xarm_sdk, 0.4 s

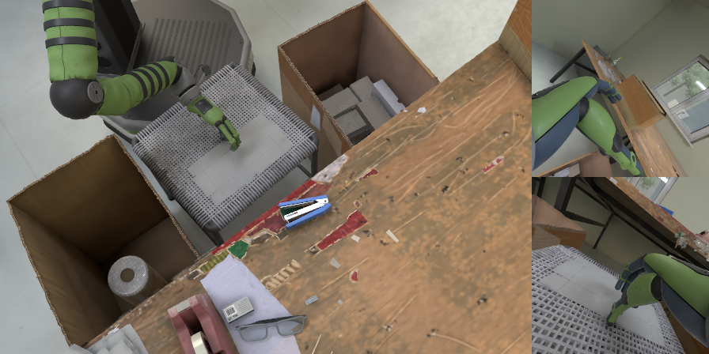R 347 -447 478, 31 -27 -91, 69 -60 41, 50, tips 15 8 146, 23 73 143, 6 73 143. L 690 94 952, 36 -93 -9, -93 -36 0, 118, tips 15 27 141, 23 -110 144, 6 -110 144. Camera 657 -1121 1787, -13 40 -91, 99 14 -8
right.set_servo_cartesian([346.9, -447.2, 478.2, 155.8, 0.1, 49.1])
right.set_gripper_position(358)
right.move_thumb(15.1, 8.3, 146.0)
right.move_index(22.8, 73.2, 143.5)
right.move_middle(6.1, 73.1, 143.5)
left.set_servo_cartesian([690.0, 94.1, 951.9, -179.2, -84.6, -69.8])
left.set_gripper_position(850)
left.move_thumb(15.1, 27.5, 140.9)
left.move_index(23.2, -110.2, 143.8)
left.move_middle(6.1, -110.3, 143.7)

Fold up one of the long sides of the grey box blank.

right.set_servo_cartesian([393.1, -487.9, 473.8, 163.2, 0.2, 49.1])
right.set_gripper_position(355)
right.move_thumb(15.3, 8.6, 145.7)
right.move_index(23.1, 74.0, 143.9)
right.move_middle(6.0, 73.5, 142.7)
left.set_servo_cartesian([690.1, 94.0, 952.0, -178.7, -84.7, -70.2])
